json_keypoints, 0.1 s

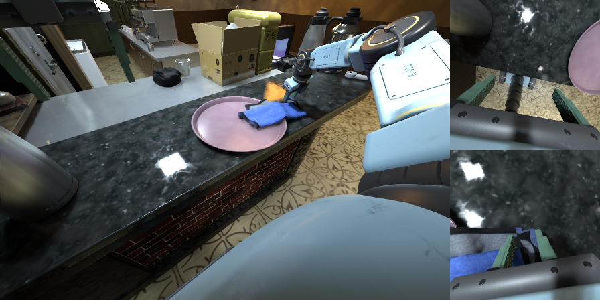R 491 -717 1043, 32 -26 -91, -15 -96 22, 39. L 422 -11 1298, 0 0 -100, 0 -100 0, 110. Camera 88 -47 1397, 58 -40 -71, -57 -82 0
{"right": {"points": [452.9, -685.4, 1152.3, 496.1, -688.2, 1036.5, 486.9, -745.1, 1049.5]}, "left": {"points": [422.0, -11.0, 1418.2, 422.1, -76.0, 1298.2, 422.0, 54.0, 1298.2]}}

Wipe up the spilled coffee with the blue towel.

{"right": {"points": [441.4, -675.8, 1179.3, 484.4, -678.7, 1063.5, 475.3, -735.6, 1076.6]}, "left": {"points": [421.6, -10.7, 1418.4, 421.7, -75.8, 1298.4, 421.6, 54.2, 1298.3]}}
